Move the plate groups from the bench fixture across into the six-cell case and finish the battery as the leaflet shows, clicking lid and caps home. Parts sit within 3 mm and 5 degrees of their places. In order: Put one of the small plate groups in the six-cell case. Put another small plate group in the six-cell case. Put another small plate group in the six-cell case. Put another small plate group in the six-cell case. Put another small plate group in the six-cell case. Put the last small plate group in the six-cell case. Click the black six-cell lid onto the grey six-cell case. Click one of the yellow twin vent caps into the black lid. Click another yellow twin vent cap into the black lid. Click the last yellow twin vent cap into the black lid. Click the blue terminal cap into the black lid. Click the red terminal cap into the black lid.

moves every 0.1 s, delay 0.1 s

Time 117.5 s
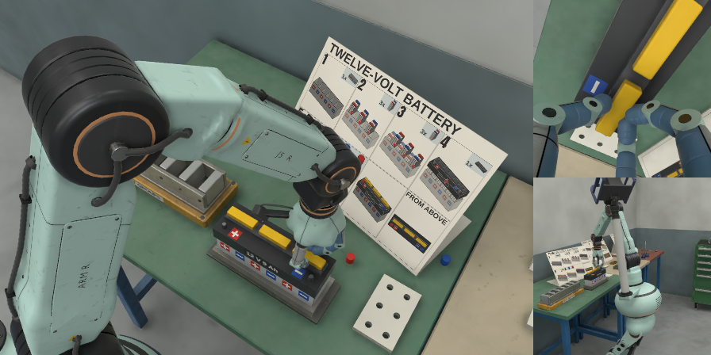C553 R521700358498600497557503582011t500481646i505509642m494509641e464580330

Rm515485487
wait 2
R500503500
R500499500
R500498500
hold
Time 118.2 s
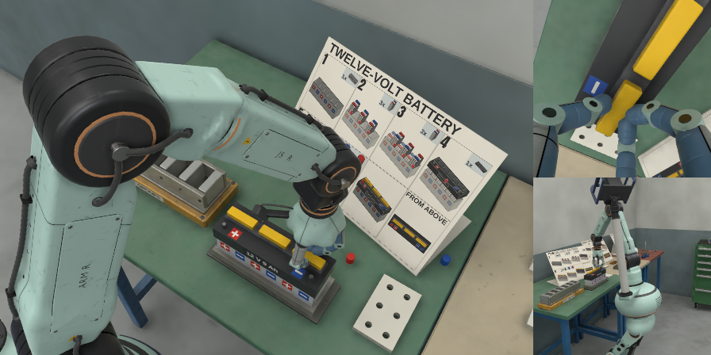C553 R520700358498600497557504582011t500481646i505509642m494509642e464580330

hold
Rt500512494i491492493m508492494
Rt500499500i499500500m501500500
Rt500498500i502501500m498501500
Rt500498500i502501500m498501500
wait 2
R500494500502500498500
R499484499505499495500
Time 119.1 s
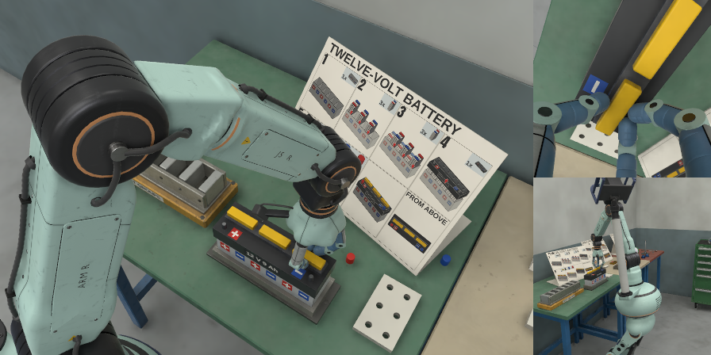C553 R521700358498600497557503582017t500478646i508511642m492511642e464580329

R498478498510499490500
R497478498516500484500i505501502m496500502
R498484499515500485500i508501503m492501503
R499493499507500492500i509501503m491501503
R501499500502500498500t500499500i507500502m493501502
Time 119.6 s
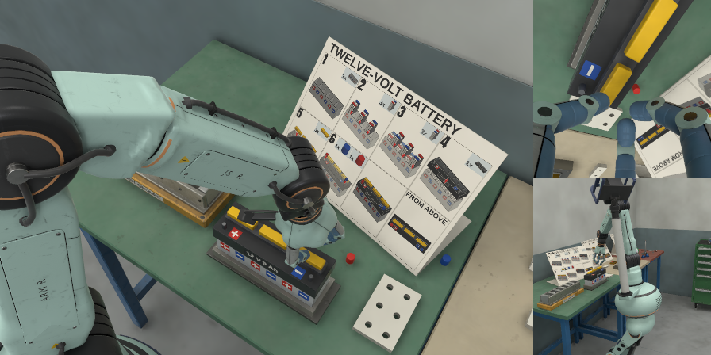C553 R520690358520596518554474580022t500478646i513511645m487511644e447574319

Rm496500502
Ri503500501m497500501
hold
hold
R501488501t500493500i507503500m494503500
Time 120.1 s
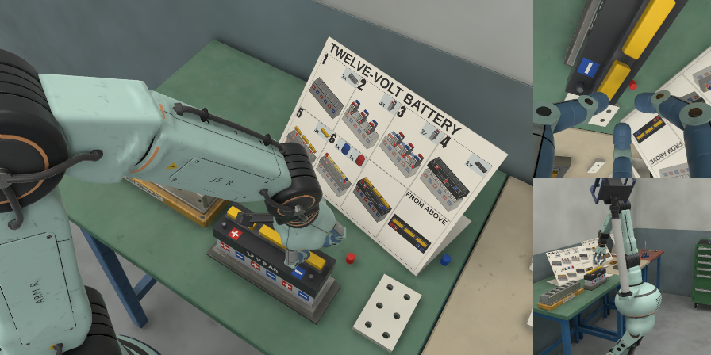C553 R520690358520596518554473580029t500477646i519511646m481511646e447574319

R502476504500501500500t500482500i517509500m484509500
R509472517500503501500t500474500i524514500m477514500
R518474533501504501500t500480500m481511500
R525477545501505501500
R527477549501506501500
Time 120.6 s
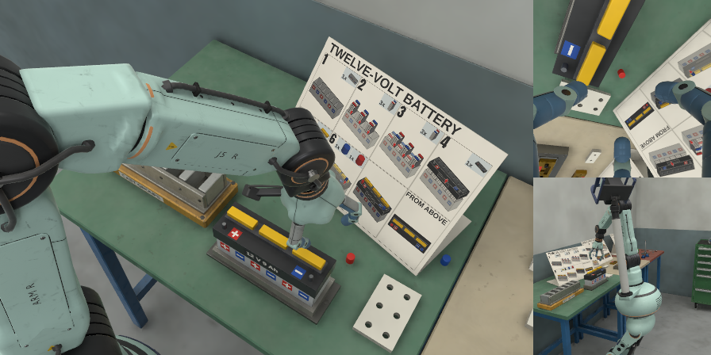C553 R526677368520596518558473577081t500451646i542524647m459524647e449575321

R526477549502506501500
R526477549503506501500
R526478548502506501500
R527478549502506501500
R527480548502506501500
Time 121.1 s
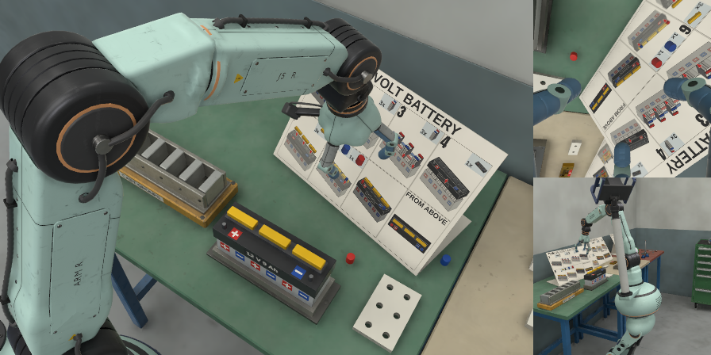C553 R541665395520596517567474569086t500449646i544526646m456525646e464581334

R528482546502505500500
R530490538502503500500
R531498532
R533502529
R532503528
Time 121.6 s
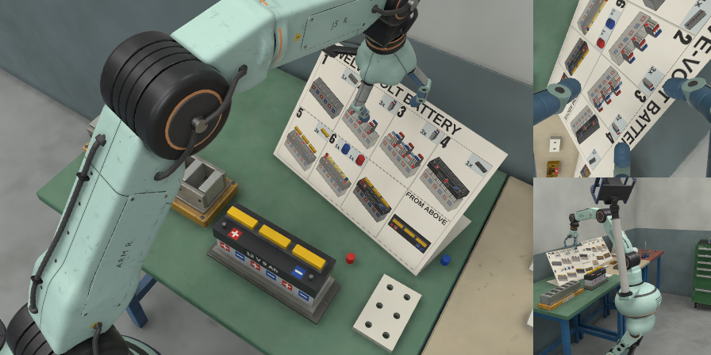C553 R557659417519596518572474564086t500449646i544526646m456525646e481596350

R525503522
R518502516
R510500508
hold
hold
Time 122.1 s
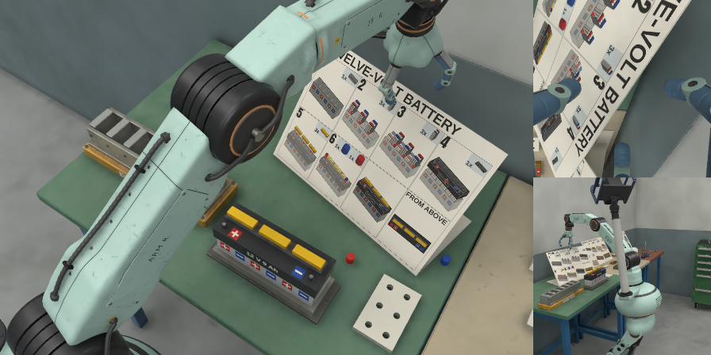C553 R567660425520596518572473564086t500449646i544526646m456525646e490607357

hold
R500507501
R501513502500500499500
R501516503
R501516503
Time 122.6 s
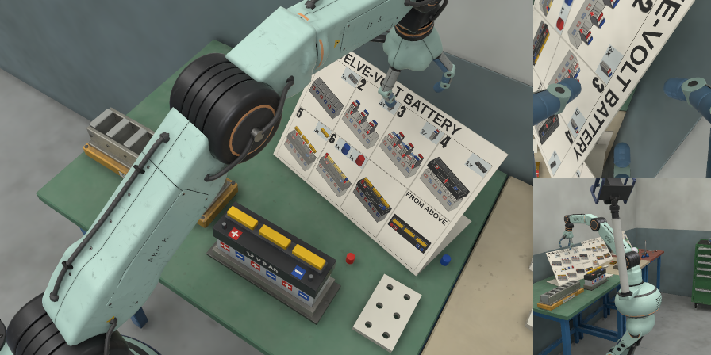C553 R568663426521596518572472564086t500449646i544526646m456525646e489607357

R501516502
R501512502
R500507501
hold
hold
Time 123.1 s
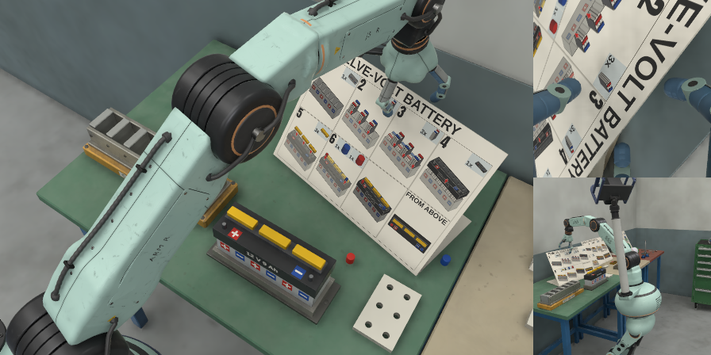C553 R568670427521596518572472564086t500449646i544526646m456525646e490608357

R500500500
hold
Rt500512500i490494500m510494500
Rm511494500
Rt500512500i490494500m510494500
Rt500512500i490494500m510494500
Rt500512500i490494500m510494500
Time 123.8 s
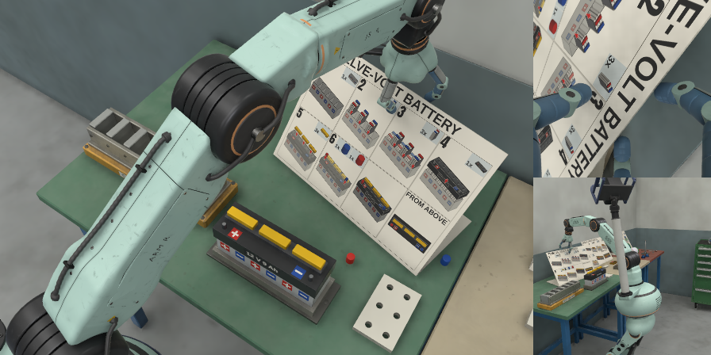C553 R568670427521596518572472564061t500463646i534520646m467519646e490608357

Rt500512500i490494500m510494500
Rt500512500i490494500m510494500
Rt500512500i490494500m510494500
Rt500512500i490494500m510494500
Rt500505500i489494500m511494500
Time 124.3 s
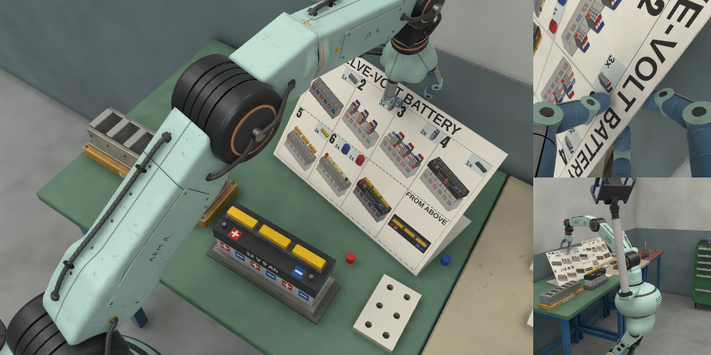C553 R568670427521596518572472564025t500482647i519511647m482511647e490608357

Rt500502498i497498498m503498498
Rt500505497i495497496m505496496
Rt500507497i494496496m506495496
Rt500509497i494495497m506495497
hold
hold
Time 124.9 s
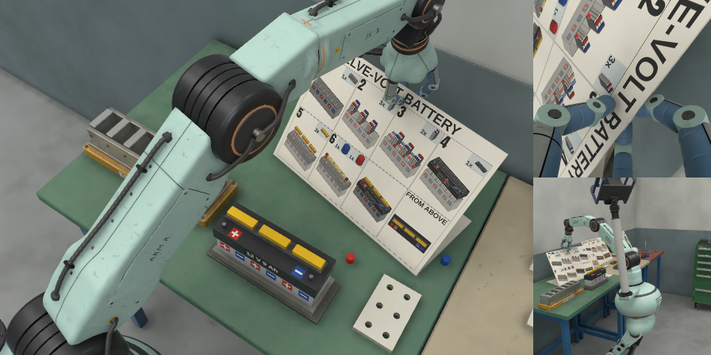C553 R568670427520596518572473564014t500484647i512509645m488509646e490608358

R497500510
R494500520
R494500522
R496500518500500499500
R497500510
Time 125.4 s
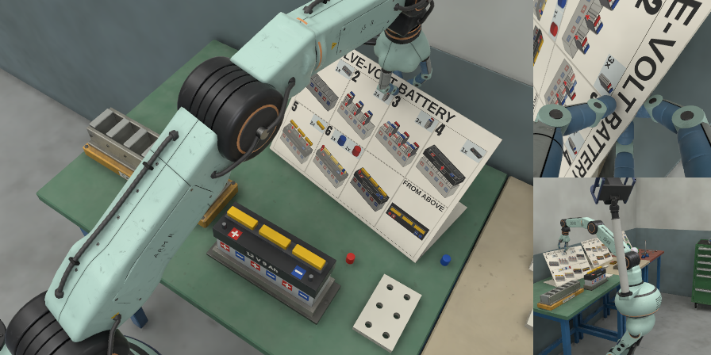C553 R566670435521596518572473564014t500485647i512509645m489510646e491614363

hold
hold
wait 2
Rt500501499i502499500m498497499
Rt500488500i512505501m488503501
Rt500484500i519509501m481507501
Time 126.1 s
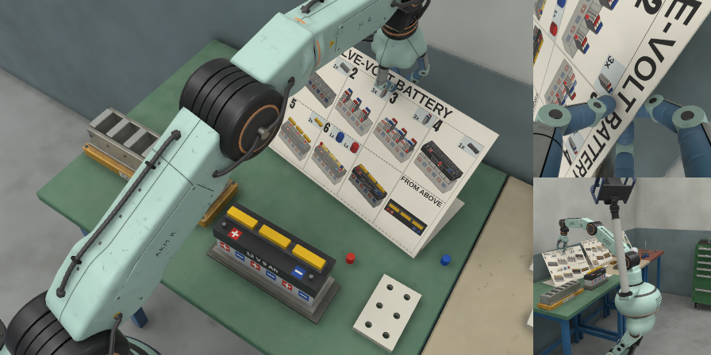C553 R565670436521596518571473564020t500482646i515510645m486511646e491614363

Rt500481500i518509501m481508501
Ri510506501m489506500
Rt500495500i504502500
Rm499501500
R500499500
R500490500
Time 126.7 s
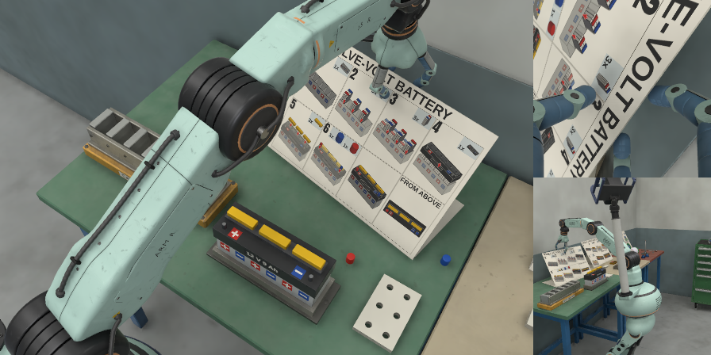C553 R565670436521596518571472564056t500464647i531518646m468518647e491614363

R500481500
R496478496
R490479491
R481485483
R472493475
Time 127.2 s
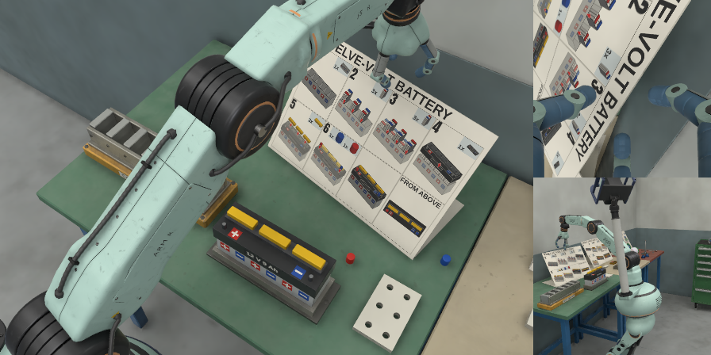C553 R563660433521596518571472564056t500464647i531518646m468518647e486606359

R468497471
R470498473
R478499480
R485499487
R493499493
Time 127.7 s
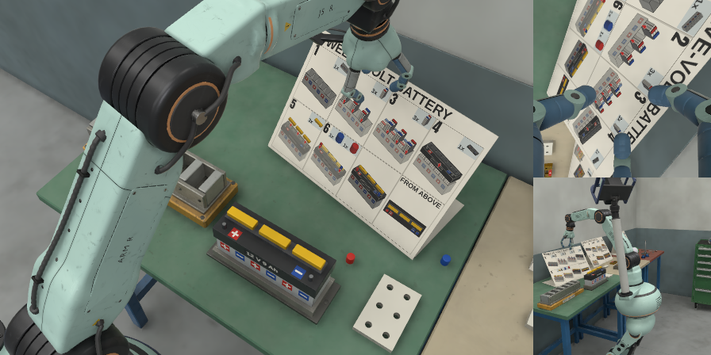C553 R548659420522596519571471564056t500464647i531518646m468518647e473590347

R498500498
hold
hold
R508505492500501501500t500506500i495497500m505497500
R517510482500503501500t500512500i490494500m510494500
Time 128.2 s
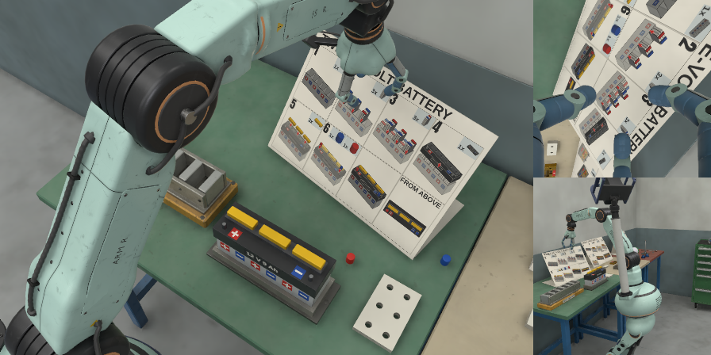C553 R547659419521596518571472564056t500464647i531518646m468518647e472589346

R527516471500506503500t500512500i490494500m510494500
R534522463499507505500t500502499i497498499m504498499
R539525459498508507500t500507497i491495496m510494496
R541526458496509508500t500502499i497499499m503498499
R541525458496509507500t500508498i491495497m508495497
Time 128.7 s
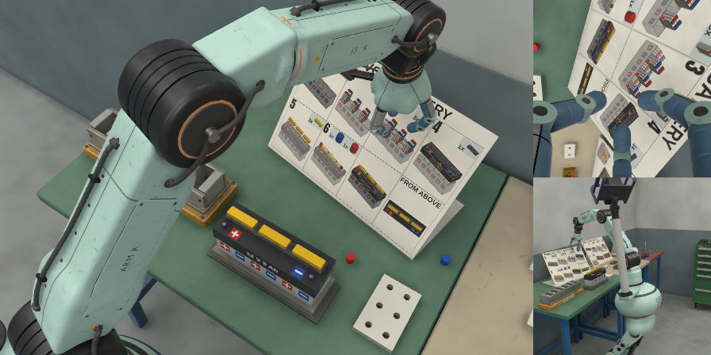C553 R562668403515598515580479556033t500476645i521512645m479512645e482593344

R540526458496509507500t500511497i488493495m512493495
R540526457495508507500t500512496i486491493m515492493
R541527457495508507500t500497502i503502502m497502502
R537531462496508505500t500489504i512507506m488507506
R531537467497507504500m488507506
